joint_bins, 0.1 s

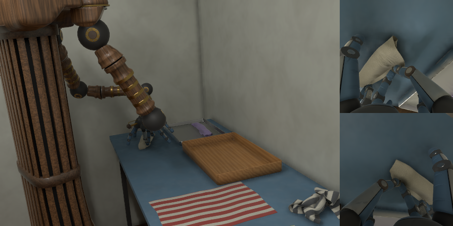R joints 31 29 -93 99 26 -90 22, 502 78 28, 9 9 -99, 72 68 12, 0, tips 0 -2 178, 118 0 176, 0 18 177, -130 0 170. L joints 54 41 -92 91 48 -86 -97, 619 187 32, -4 -13 -99, 70 71 -12, 0, tips 0 3 178, 118 0 176, 0 -17 178, -126 0 173. Torso joints 512. Base. Camera -579 -1548 725, 59 76 -26, 77 -63 -8

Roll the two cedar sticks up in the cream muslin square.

128 128 128 128 128 128 128 0 128 122 130 134 128 125 128 130 129 125 128 126 128 128 128 128 128 128 128 0 128 134 130 135 128 125 128 125 129 124 128 125 128 128 128 128
